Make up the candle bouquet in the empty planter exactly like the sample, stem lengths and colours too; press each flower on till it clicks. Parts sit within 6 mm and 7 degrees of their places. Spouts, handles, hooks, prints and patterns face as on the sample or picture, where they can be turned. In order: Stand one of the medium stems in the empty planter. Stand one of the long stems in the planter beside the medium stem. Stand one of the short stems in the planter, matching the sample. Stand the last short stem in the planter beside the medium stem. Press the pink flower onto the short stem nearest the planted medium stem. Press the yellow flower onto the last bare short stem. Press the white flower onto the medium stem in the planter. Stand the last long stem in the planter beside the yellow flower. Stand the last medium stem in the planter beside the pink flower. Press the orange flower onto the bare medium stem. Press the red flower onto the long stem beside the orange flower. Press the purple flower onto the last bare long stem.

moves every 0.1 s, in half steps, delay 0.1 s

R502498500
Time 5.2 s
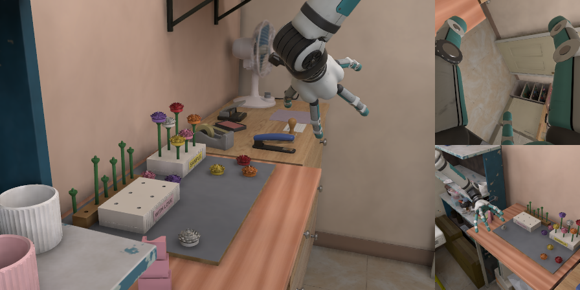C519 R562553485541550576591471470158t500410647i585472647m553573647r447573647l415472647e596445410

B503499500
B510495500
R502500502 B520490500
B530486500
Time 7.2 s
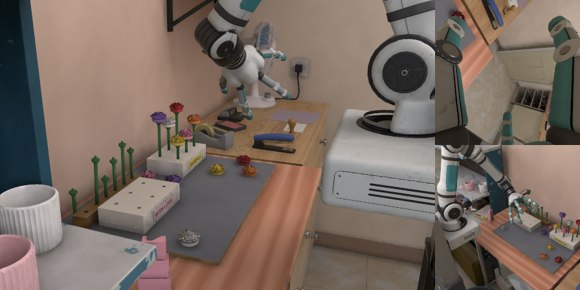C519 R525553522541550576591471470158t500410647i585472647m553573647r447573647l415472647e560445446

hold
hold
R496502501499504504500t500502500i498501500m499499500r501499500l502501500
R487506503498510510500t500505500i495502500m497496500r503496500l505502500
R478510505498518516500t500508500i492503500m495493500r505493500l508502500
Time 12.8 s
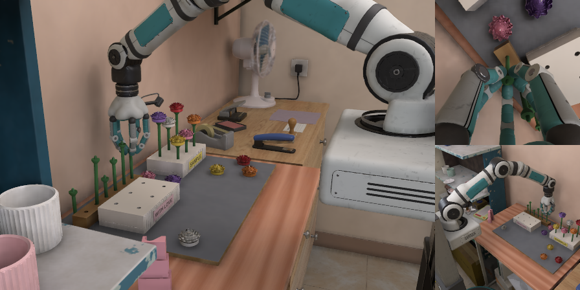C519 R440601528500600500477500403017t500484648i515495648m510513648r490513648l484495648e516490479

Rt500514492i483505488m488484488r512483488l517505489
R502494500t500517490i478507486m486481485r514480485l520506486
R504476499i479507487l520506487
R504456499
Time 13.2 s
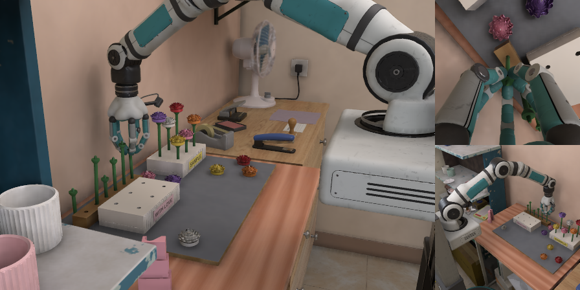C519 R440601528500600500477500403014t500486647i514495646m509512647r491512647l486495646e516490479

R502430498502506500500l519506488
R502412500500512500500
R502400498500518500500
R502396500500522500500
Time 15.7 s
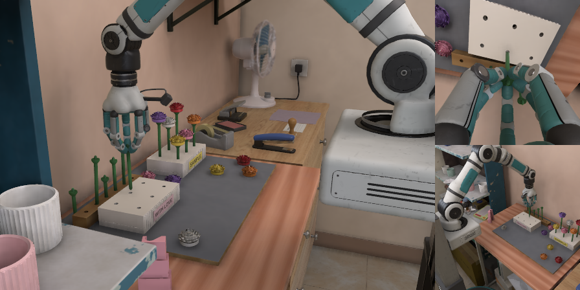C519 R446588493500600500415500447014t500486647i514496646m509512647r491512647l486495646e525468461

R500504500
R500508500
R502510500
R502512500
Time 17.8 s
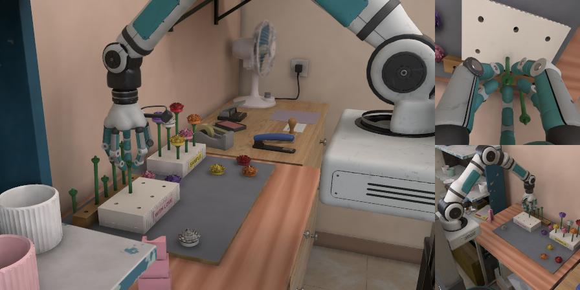C519 R447598493500600500415500447030t500477647i522493646m514518647r487519647l478493646e521472462

Rr500499500
hold
hold
hold
hold
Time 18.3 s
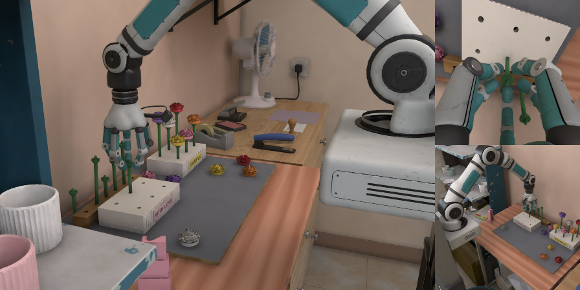C519 R447598493500600500415500447029t500478646i522493646m513518647r487518647l479493647e521472462

hold
R502496500
R502486500500502500500
R500472500500508500500
R492462498500516500500
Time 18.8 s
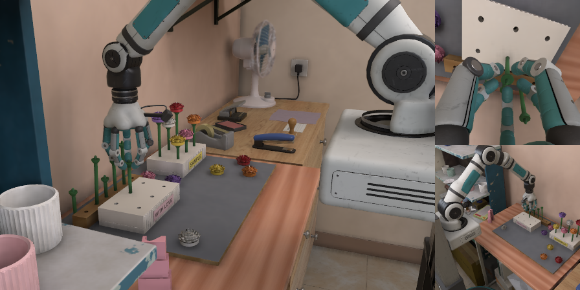C519 R446597493500600500415500448029t500478646i522493646m513518647r487518647l479493647e521472462

R483460494500524500500t500499500i501500500r500501500l499500500
R464456488500530500500
R446456484500532500500
R441464480500532500500
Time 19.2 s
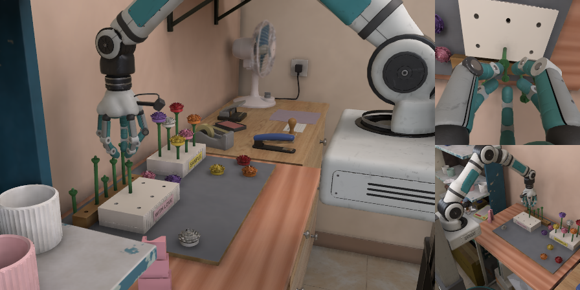C519 R442588492500600500407500462030t500477646i522493646m513518647r487518647l478493647e522470460

R445476481500532500500
R458492486500530500500
R475506492500528502500
R488514497500522502500
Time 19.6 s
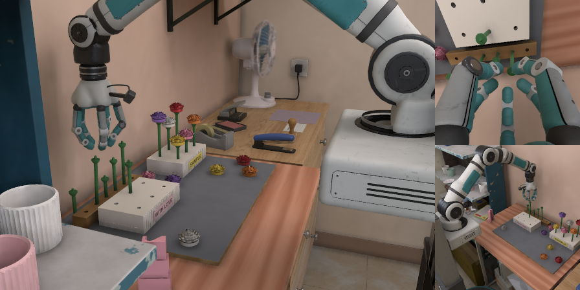C519 R430583488501600500401501485031t500477646i523493646m513518647r487519647l478493647e517475458

R498514500500514502500
R502508500500508500500
hold
hold
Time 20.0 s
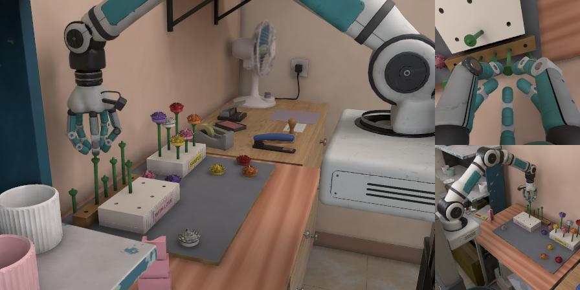C519 R428586487500600500400500497031t500477646i523493646m513518647r487519647l478493647e515477459

hold
hold
hold
R503498503
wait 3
R502510500500500502500
R502524500t500501500i499500500m499499500r501498500l502500500
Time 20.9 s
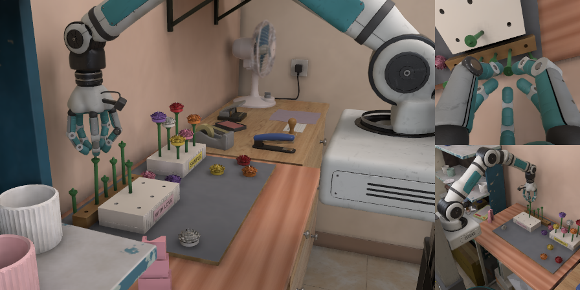C519 R428586488500600500400500497031t500477646i523493646m513518647r487519647l478493647e515478459

R504530501t500505500i496501500m497496500r503496500l505501500
R502526500r503496500
R500514500t500505500i495502500m497496500r503496500l505502500
R497502497t500505500i495502500m497496500r503495500l505502500
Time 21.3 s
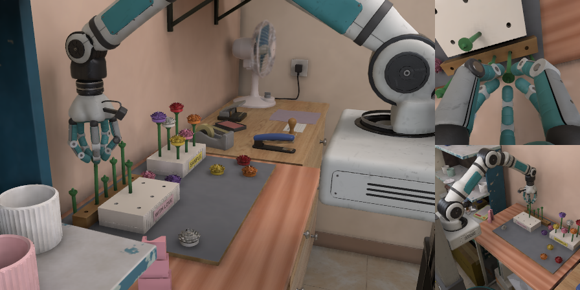C519 R428592487500600500400500497023t500480647i520493647m511516647r489516647l481494647e513480459

R495498497t500505500i495502500m497496500r503495500l505502500
R497498497t500500499i495502500m499499500r503495500l506502500
Rt500503499i496501498m497496498r503496498l504501498
Rt500509495i488504493m492489492r508490492l512504492
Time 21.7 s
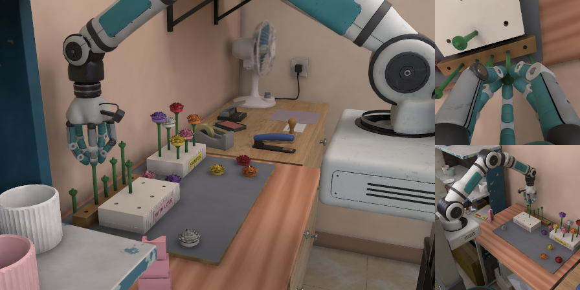C519 R427593487500600500400500497017t500483647i516495648m510514648r491513648l485495648e513481459

Rt500515492i481506487m488483487r512484487l518506487
R502496500t500515491i479507486m487481486r513482486l520507486
R502480500r513483486
R502460500
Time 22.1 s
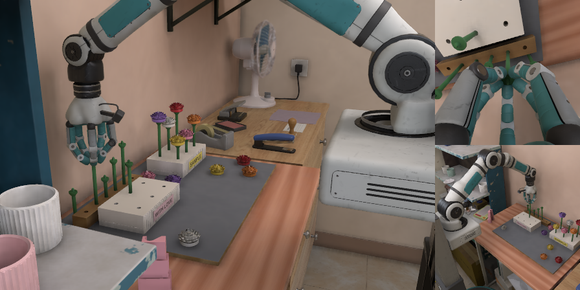C519 R427592487500600500400500497014t500485646i515495646m508513646r492511647l487496646e513481459

R503436503500502502500
R509420506500506500500
R519412515500514500500
R532418524500520500500
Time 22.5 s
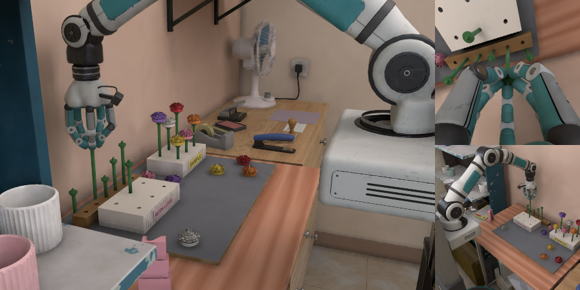C519 R427581487499600500400499499014t500485646i515495646m508513646r492511646l487496646e516476458

R550442540500522500500
R565470556500522500500
R572500562498520500500
R570518561500516500500
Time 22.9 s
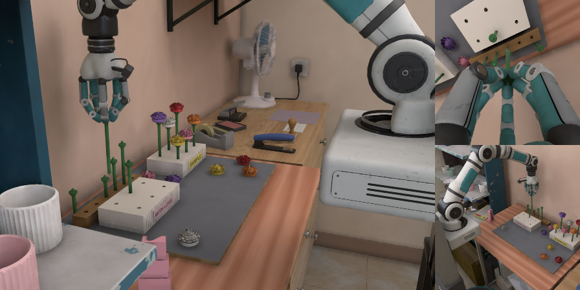C519 R436569495499600500401499515014t500485646i515495646m508513646r492511646l487496646e525467460

R565532556500514498500
R555538547500514500500
R538538531500514500500m489481487l519506488
R521530515500512500500
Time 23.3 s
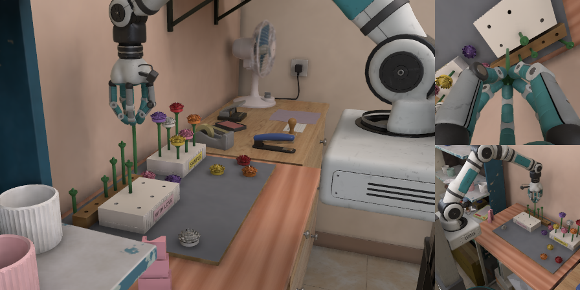C519 R449575507499600500403499526014t500485646i515495646m508513646r492511646l487496646e530465464

R509518504
hold
hold
hold
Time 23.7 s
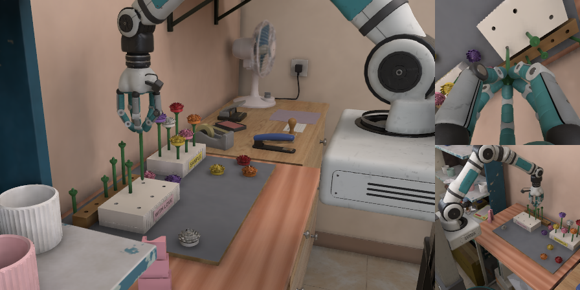C519 R452579509499600500405499531014t500485646i515495646m509512647r492511646l487496646e530466466

hold
R502502498
R504506499
R504508499
R504510499
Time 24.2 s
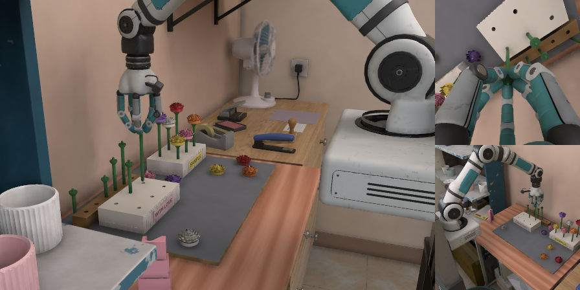C519 R452580509499600500405499531014t500485646i515495646m509512647r492511646l487496646e529466466

R502514500
R502516500
R502522502
R502526502
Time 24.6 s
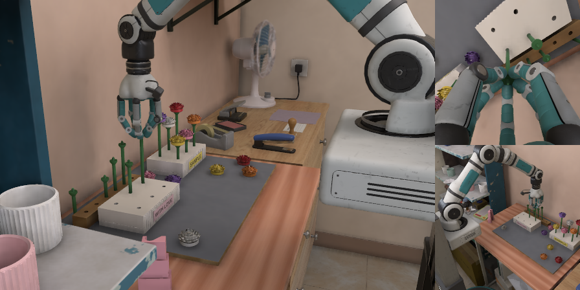C519 R452584509499600500405499531014t500485646i515495646m509512647r492511646l487496646e528467467

R502524502
R502518500t500511494i484505490m492485490r510488490l514504491
R502510500t500504498i494502497m497495497r504496497l505501497
Rt500499500i501500500m500501500r499500500l499500500
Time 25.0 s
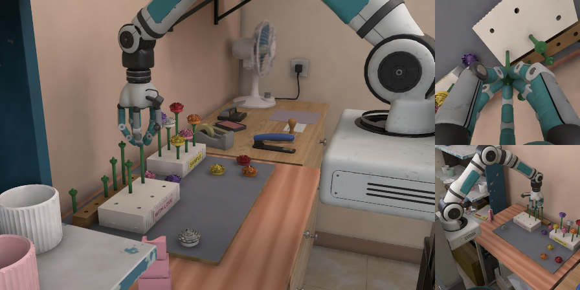C519 R452589509499600500405499531014t500485646i515495647m509512647r492511646l487496646e527469468

R502500500
Rt500499500m500500499r500500499
Ri500500499m501500499r500500499l500500499
Rt500497499i502499499m502502499r499502499l498499499
Rt500494500i505498500m504505500r496506500l493498500
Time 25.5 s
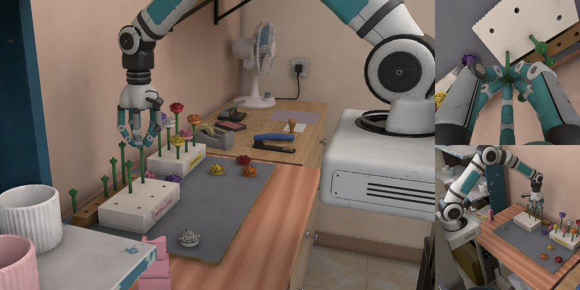C519 R452589509499600500405499531018t500483647i517495647m510514647r490513647l485495647e526470468

Ri505498500m503504500
R502494500t500498501i503499501l496499501
R502480498500502500500i501500500r499501500
R498466498500506500500t500499500i501500500r499501500l499499500
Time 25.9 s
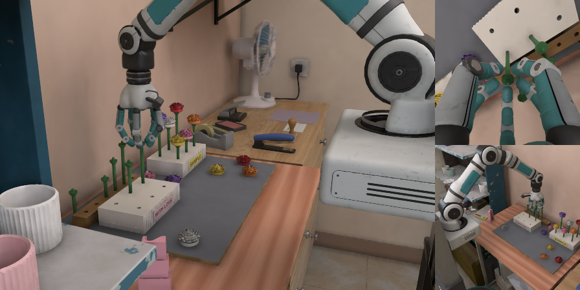C519 R452589509499600500405499531030t500477647i522493647m513518646r487518646l479493647e527469468

R478458487500514500500
R457462474500520500500r500501500
R439484463500522500500l499500500
R429514459500520500500
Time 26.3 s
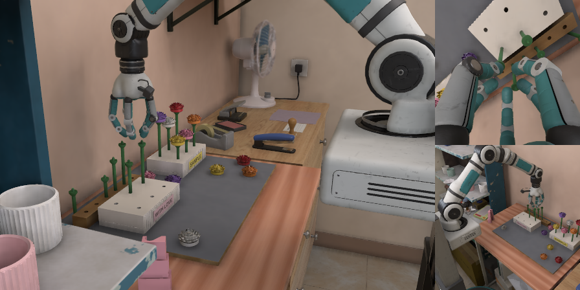C519 R447582506499600500408499540031t500476647i522493647m513519646r486519646l478492646e526468465

R435542462500522500500
R447560469500522500500
R468570480500520500500
R482570490500516500500
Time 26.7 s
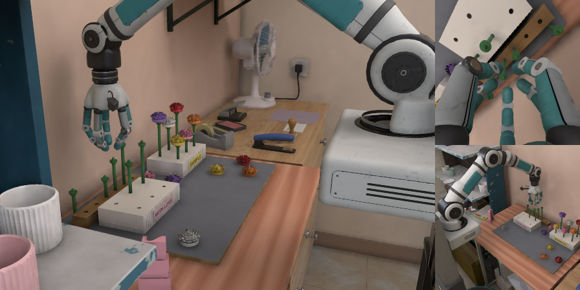C519 R433589498500600500416500554031t500476647i523493647m513519646r486519646l478493647e516478464

R493556496500512502500
R500538500500508502500
R504518501
hold
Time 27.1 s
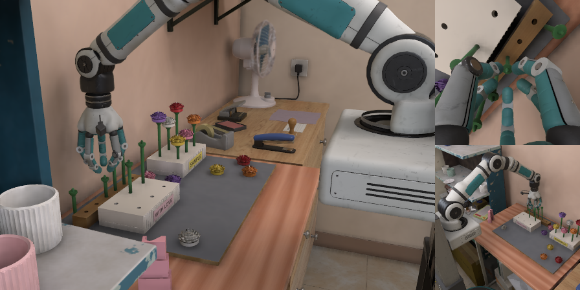C519 R430602497501600500421500562031t500476647i523493647m513519646r486519646l478493647e511486465

R502498500
hold
R502500500
R502512502
R502524502t500502500i498500500m500499500r501499500l502501500
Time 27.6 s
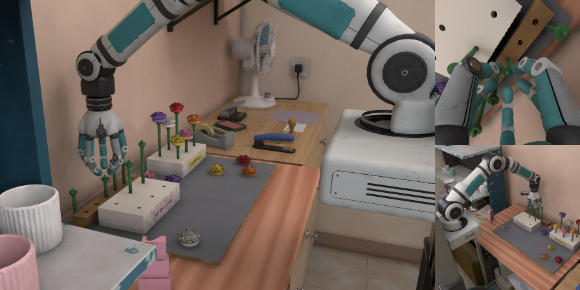C519 R430603497500600500421500562031t500476647i523493647m513519646r486519646l478493647e511486465

R502528502t500505500i495501500m498496500r502496500l505502500
R502526500t500505500
R504514501t500505500i495502500m497496500r503496500l505502500
Rt500505500i495502500m497496500r503496500l505502500
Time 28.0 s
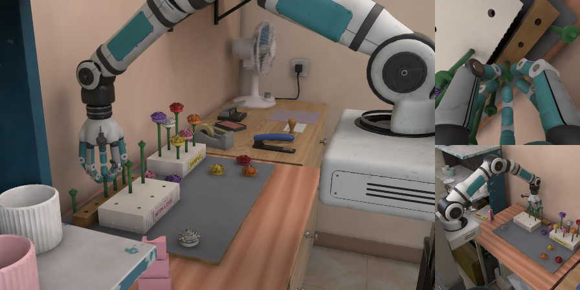C519 R430608497500600500421500562024t500480647i519493647m512516646r488517647l481494647e509490465

R502498500t500505500i495502500m497496500r503496500l505501500
Rt500505500i495502500m497496500r503496500l506501500
Rt500503499i496501498m497497498r503497498l504501498
Rt500508495i488504493m493490493r507490493l512504493
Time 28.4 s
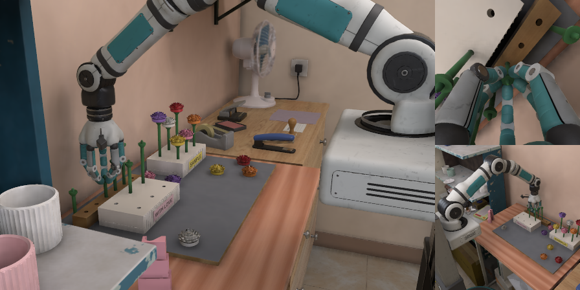C519 R430609497500600500421500562017t500485648i515495648m510513648r490514648l485495648e509490465

Rt500513491i481506487m488484487r512484487l519506487
R504494501t500515490i479507486m487482486r513482486l521507485
R504476501m488483487r512483487l520507486
R504452501t500514492i480506487
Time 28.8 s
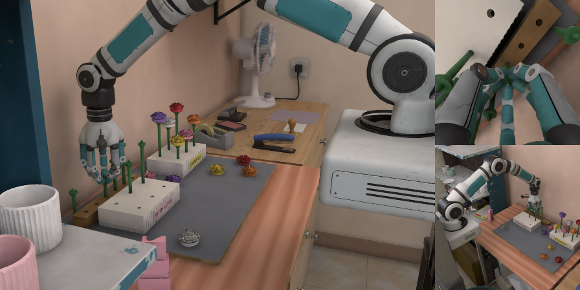C519 R430609497500600500421500562014t500486646i514496646m509512646r491512646l486496647e509490465

R505426497500494502500
R512410491500486500500
R534422469500480500500
R558448446500476500500
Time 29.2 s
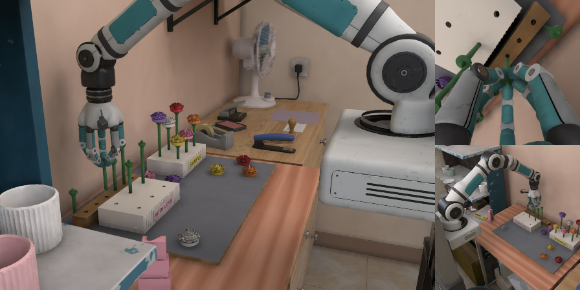C519 R431595496500600500419500558014t500486646i514495646m509512646r491512646l486496646e514481463

R573476433500476500500
R578494428500480500500
R576510429500480498500
R568518438500480498500
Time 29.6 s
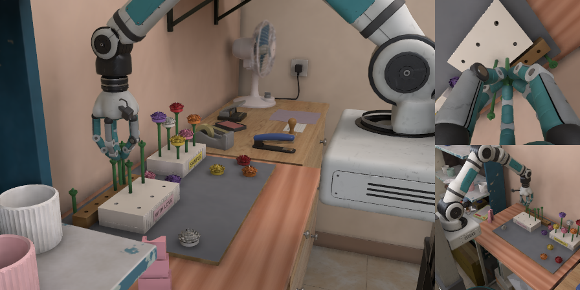C519 R445589483499600501410499544014t500486646i514495646m509512646r491512646l486496646e524467456

R547528457498484500500
R525532479498488500500
R512522494
hold
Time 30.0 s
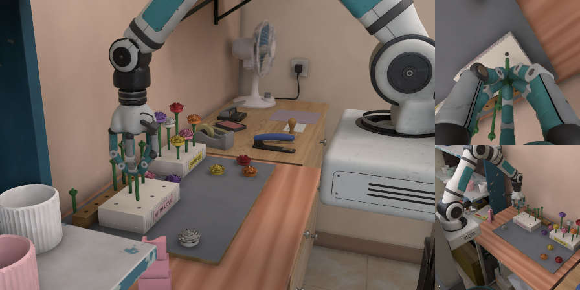C519 R455594473500600500405499532014t500486646i514495646m509512646r491512646l486496646e527463452

R504498501
hold
R502500500
R502508500
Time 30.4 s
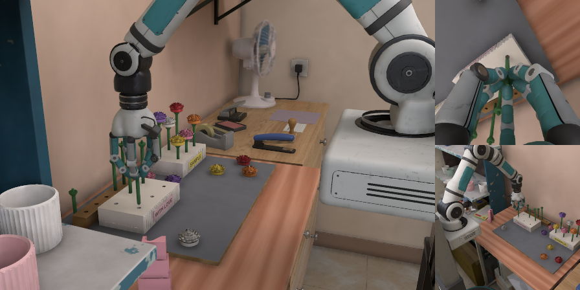C519 R456595473500600500405500532014t500486646i514495646m509512646r491512646l486496646e527463452

R502516500
R504520501
R504520501
R504522501
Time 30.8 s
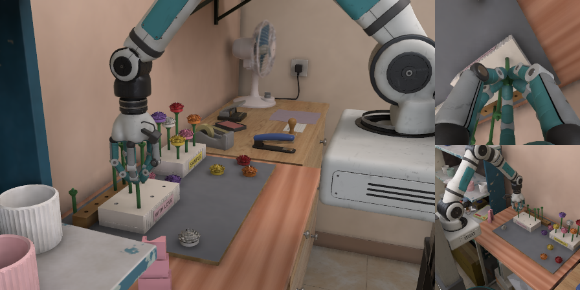C519 R455599473500600500405500532014t500486646i514495646m509512646r491512646l486496646e525464453

R504526501
R504524501
R502518500t500510494i485505490m491487491r509487491l515506491
R502510500t500504498i495502497m497495497r503496497l505502497
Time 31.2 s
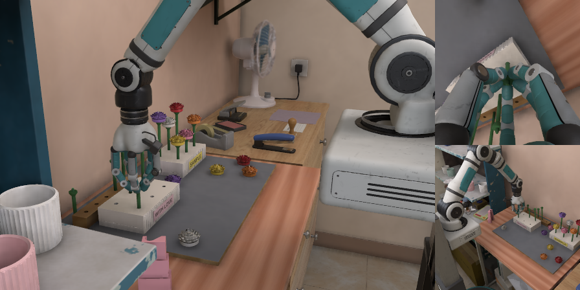C519 R456604473500600500405500532014t500486646i514495646m509512646r491512646l486496646e523467453

Rt500499500i501500500m500501500r500501500l499500500
hold
Rt500499500m500500499r500500499
Ri500500499m500500499r500500499l500500499
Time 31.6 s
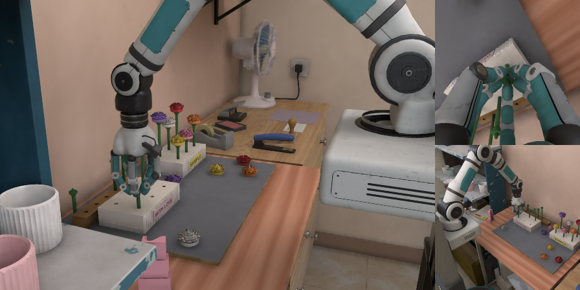C519 R456606473500600500405500532018t500484647i516495647m510514647r490514647l484495647e522468454

Rt500497499i502499499m502502499r498502499l498499499
Rt500494499i506498499m504505500r496505500l494498499
Rt500495500i506498500l494498500
Ri504499501m502503501r498502501l496499501
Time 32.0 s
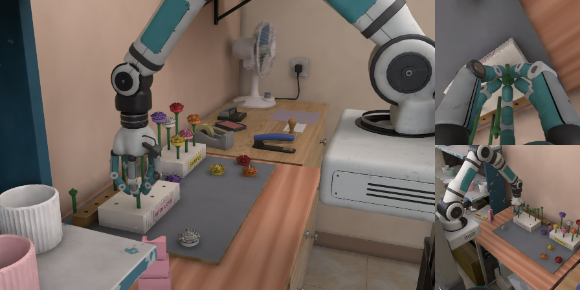C519 R456606473500600500405500532023t500481646i518494646m512516646r488516646l482494646e522468454

hold
R502486502
R500470502500498500500t500498500i501500500r500501500l499500500
R479462503
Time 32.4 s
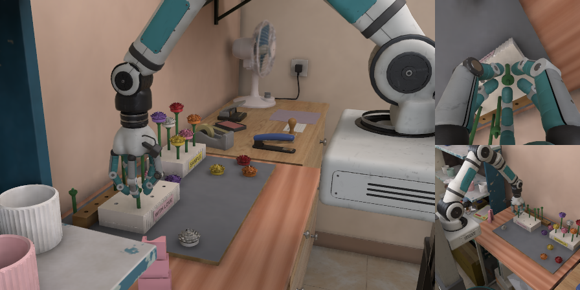C519 R455605473500600500405500532030t500478646i522493647m514519647r486518647l478493647e522467454

R447464506
R424474511
R411486512
R407492511
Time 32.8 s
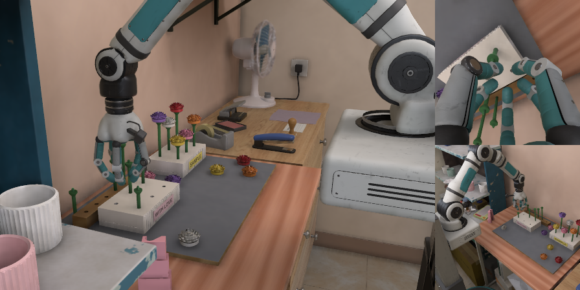C519 R443598474500600500405500531031t500476646i523493647m514519647r486519647l477493647e518472454

R407494511
R413502511
R422512509
R445522506
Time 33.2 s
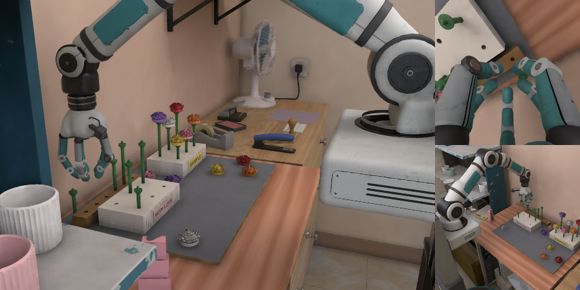C519 R425597476501600500405500531032t500476646i523493647m514519647r486519647l477493647e510482454

R472526504
R493520505
hold
hold
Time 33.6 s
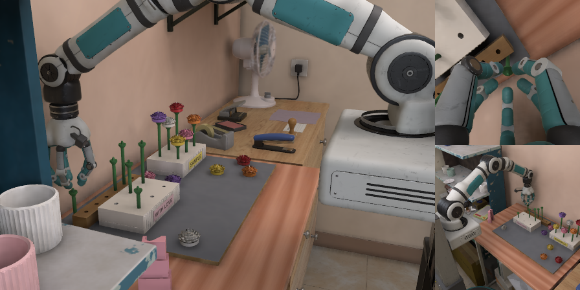C519 R417602476500600500405500531032t500476646i523493647m514519647r486519647l477493647e505492455

hold
R502512500
R502526500t500501500i498500500m499498500r501499500l502500500
R502530500t500504500i495501500m497496500r503496500l505501500
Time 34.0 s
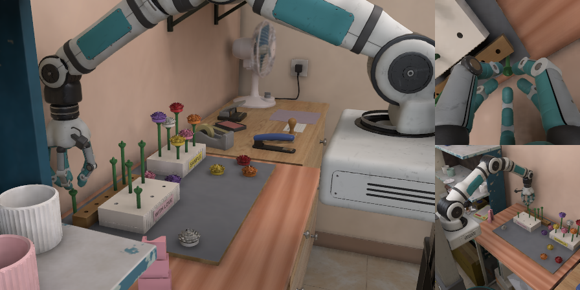C519 R417603477500600500405500531032t500476646i523493647m514519647r486519647l477493647e505493455

R502524500m497496500
R504514501t500504500i495502500m496496500r503496500l505502500
Rt500504501i495502500m496496500r503496500l505502500
Rt500504501i495502500m496495500r503496500l505502500
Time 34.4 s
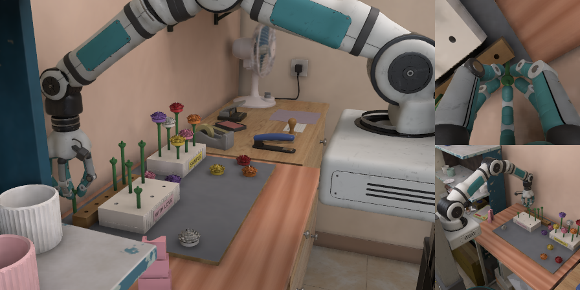C519 R417609476500600500405500531023t500480646i518494647m511515647r489516647l482494647e503496455

Rt500505500i494502500m497495500r503495500l506502500
Rt500502499i497501499m498497499r501498499l503501499
Rt500507496i490503494m494491494r506492495l511503494
Rt500512493i482506488m489484488r510486489l518506488
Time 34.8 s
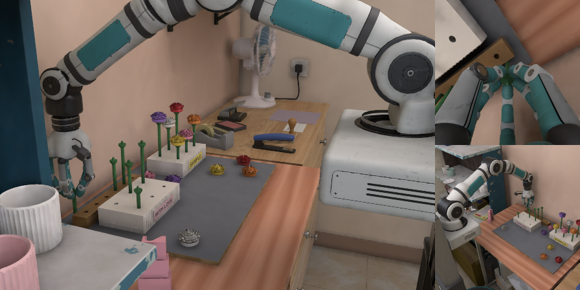C519 R417609476500600500405500531017t500483648i515495648m509513649r491513648l484495649e503496456

R502494500t500516490i478507484m486481484r513482485l523507484
R502476500t500515491i479507486m487482485r512483486l522507485
R504454501r512484487
R508426502
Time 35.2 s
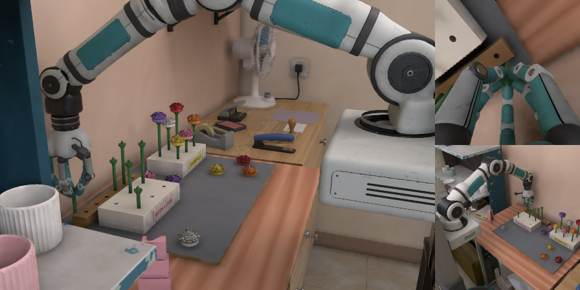C519 R417608476500600500405500531014t500484646i514496647m508512647r492512646l485496647e504495455

R517412506498500500500m488482486
R544422512
R576446519
R597472524
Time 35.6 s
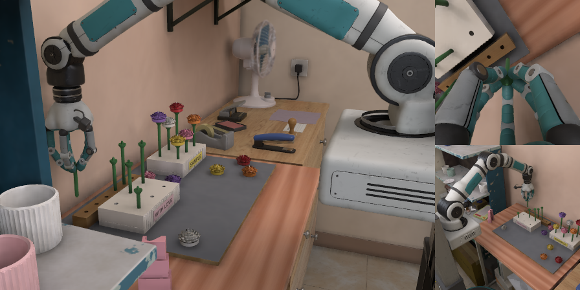C519 R421592478500600500405500531014t500484646i514496647m508512647r492512646l485496647e510483455

R605492526
R606502529
R606504529
R601510525
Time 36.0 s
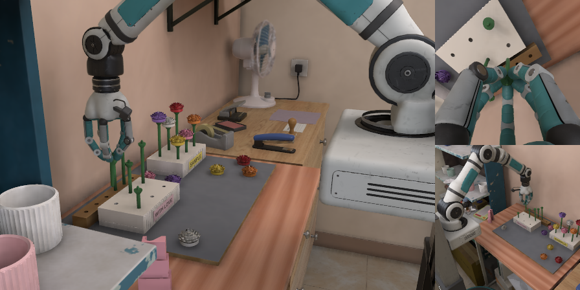C519 R442589483500600500405500531014t500484646i514496647m508512647r492512646l485496647e522469457

R591516523
R562526516
R533532508
R512522503i479506486r511483487l522506485
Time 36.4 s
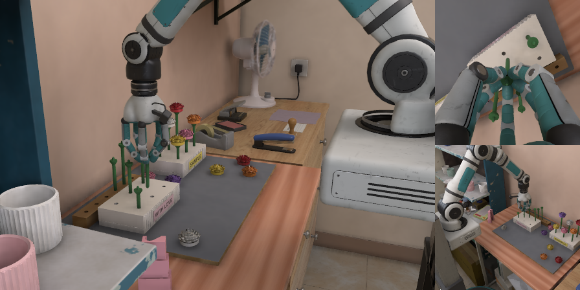C519 R460593488499600499405500531014t500484646i514496647m508512647r492512646l485496647e530462459

R504506501
hold
hold
R504502499
